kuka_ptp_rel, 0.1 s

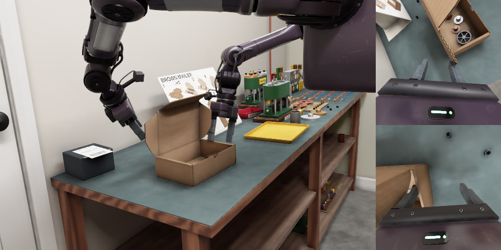R joints 81 43 -102 87 -59 6 135, 517 -157 62, 2 29 -96, -2 -96 -29, 100. L joints 98 35 -120 71 -41 40 13, 600 134 152, -1 -57 -82, -81 49 -33, 50. Torso joints 765. Base. Camera -139 782 397, 63 -74 -24, -77 -64 -6

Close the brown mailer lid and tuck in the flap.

R: GRIP(99.8)
L: PTP_REL {A1 -0.02, A2 1.22, A3 0.57, A4 2.63, A5 -0.02, A6 -1.66, A7 0.62}
L: GRIP(50.3)
